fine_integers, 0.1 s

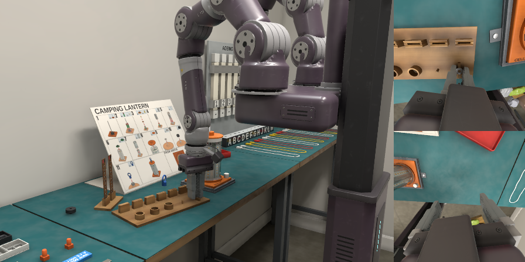R 338 -298 218, -1 0 -100, 27 -96 0, 94. L 283 122 27, 1 0 -100, -38 -93 0, 17. Base. Camera -304 978 407, 56 -81 -18, -82 -57 2
33827,-29838,21765,-31110,-4232,131,9400,28346,12212,2668,30802,-6047,98,1674,0,0,0

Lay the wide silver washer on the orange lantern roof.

33843,-29823,21766,-31120,-4234,134,9400,28363,12239,2706,30806,-6048,81,0,-14,-21,-1
